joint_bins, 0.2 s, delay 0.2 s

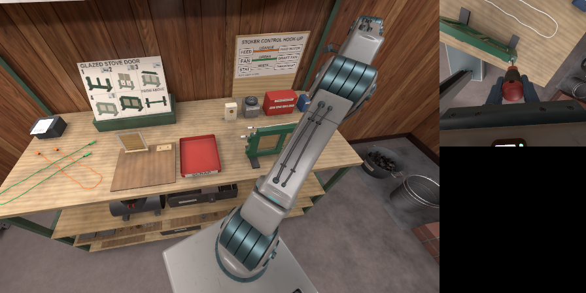R joints 68 43 9 52 -7 86 107, 335 -574 359, -1 0 -100, 21 -98 0, 31. Torso joints 589. Base. Head -28 50. Camera -8 113 776, 57 -30 -77, -47 -88 0

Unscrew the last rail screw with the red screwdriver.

122 129 115 127 136 128 209 49 128 128 128 128 128 128
